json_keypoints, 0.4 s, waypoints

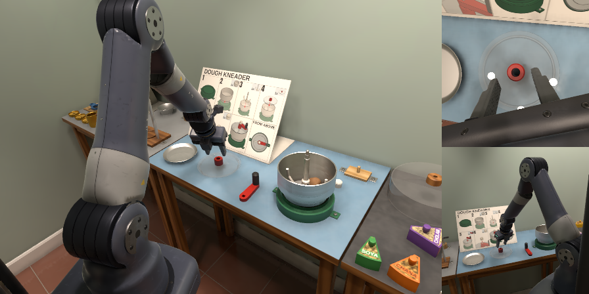R 577 -8 854, 41 -1 -91, -1 -100 0, 49. Base. Camera -202 -328 1390, 79 30 -53, 29 -95 -11
{"arm": {"points": [527.5, -7.1, 963.0, 577.5, 26.7, 853.7, 576.8, -42.6, 853.9]}, "base": [0.0, 0.0, 0.000]}

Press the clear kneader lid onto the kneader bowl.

{"arm": {"points": [540.6, -8.7, 925.3, 590.6, 23.4, 815.9, 589.9, -42.6, 816.1]}, "base": [0.1, 0.1, 0.000]}
